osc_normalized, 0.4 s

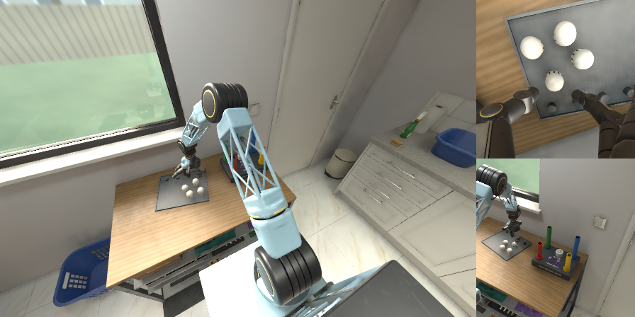R 772 135 111, 3 5 -100, 45 89 6, 55, tips 0 -40 176, 30 125 157, 0 38 178, -30 124 157. Base. Camera 15 168 938, 65 -31 -69, -43 -90 0

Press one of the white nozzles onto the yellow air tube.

[-0.001, 0.004, -0.071, -0.003, 0.003, -0.005, 0.27, 0.000, 0.000, 0.000, 0.000, 0.000, 0.000, 0.000, 0.000, 0.000, 0.000, 0.000, 0.000, 0.000, 0.000, 0.000]
